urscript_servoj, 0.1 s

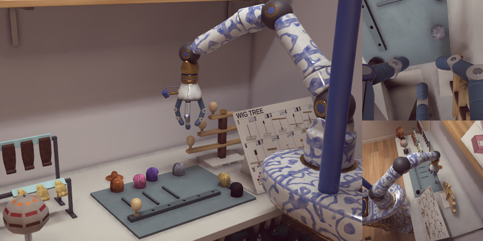R joints 5 41 31 87 -23 59 74, 561 135 226, -1 0 -100, 73 -68 -1, 44, tips 0 -30 146, 26 15 146, -26 15 147. Torso joints 589. Base. Camera -736 1090 747, 78 -55 -30, -58 -82 1
servoj([0.0931, 0.7219, 0.5331, 1.5195, -0.4022, 1.0214, 1.2914])
rq_move(177)
set_thumb([0.000, -0.030, 0.146])
set_index([0.026, 0.015, 0.146])
set_middle([-0.026, 0.015, 0.147])
set_torso([0.589])
set_base([0.000, 0.000, 0.0000])

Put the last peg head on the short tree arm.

servoj([0.0079, 0.7296, 0.5399, 1.5754, -0.4199, 0.9630, 1.4067])
rq_move(176)
set_thumb([0.000, -0.029, 0.146])
set_middle([-0.026, 0.014, 0.147])
set_base([0.000, 0.000, 0.0001])
